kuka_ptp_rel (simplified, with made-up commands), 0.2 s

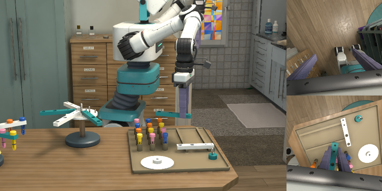R joints 118 0 105 101 64 72 -84, 331 -550 130, 1 0 -100, -15 -99 0, 20. L joints 139 48 -101 117 130 -98 69, 320 190 292, 0 0 -100, 0 -100 0, 128. Torso joints 356. Base. Camera 495 -2139 620, -19 95 -25, 98 20 0

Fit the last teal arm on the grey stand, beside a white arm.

R: PTP_REL {A1 1.71, A2 -0.28, A3 -5.19, A4 7.60, A5 -0.30, A6 0.81, A7 5.66}
R: GRIP(0.3)
L: PTP_REL {A1 0.01, A2 0.06, A3 0.00, A4 0.04, A5 0.00, A6 -0.01, A7 -0.01}
